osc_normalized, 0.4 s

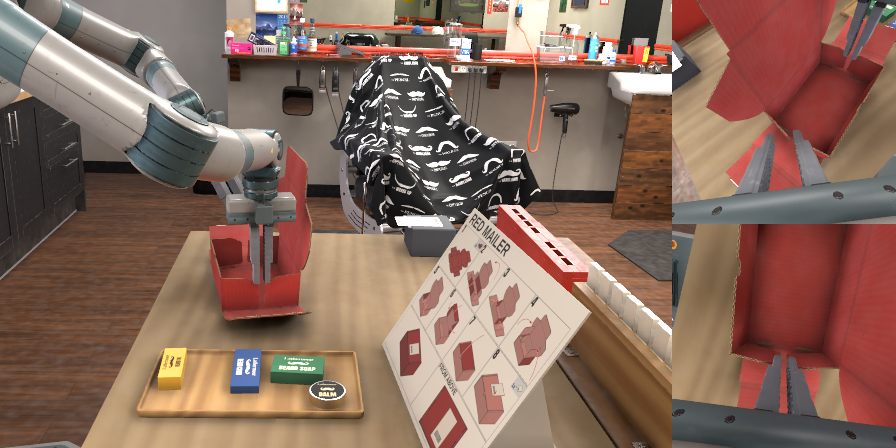R 571 -132 76, 0 0 -100, 100 1 0, 9. L 557 142 141, 42 -35 -84, -71 -71 -6, 30. Base. Camera 397 -1377 594, 24 92 -31, 97 -24 3

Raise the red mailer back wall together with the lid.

[-0.001, 0.002, 0.001, 0.000, 0.000, 0.000, 0.81, 0.101, 0.612, -0.001, -0.128, -0.146, 0.725, 0.63, 0.000, 0.000, 0.000]
